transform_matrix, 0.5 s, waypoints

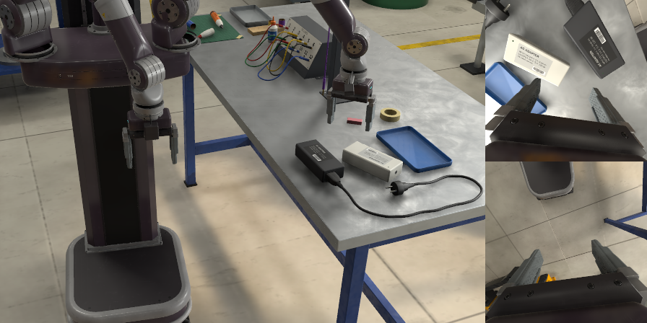R 406 81 118, 0 0 -100, 0 100 0, 94. L 296 617 107, 4 3 -100, -62 -79 -4, 94. Camera 1734 -12 955, -82 19 -54, 22 98 2
right matrix: -1.000 0.000 -0.001 0.406 0.000 1.000 -0.002 0.081 0.001 -0.002 -1.000 0.118; gripper: 0.094
left matrix: 0.787 -0.616 0.036 0.296 -0.617 -0.787 0.028 0.617 0.011 -0.044 -0.999 0.107; gripper: 0.094

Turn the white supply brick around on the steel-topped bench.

right matrix: -1.000 0.000 -0.001 0.406 0.000 1.000 -0.001 0.081 0.001 -0.001 -1.000 0.118
left matrix: 0.991 0.124 0.054 0.336 0.122 -0.992 0.043 0.645 0.058 -0.036 -0.998 0.105
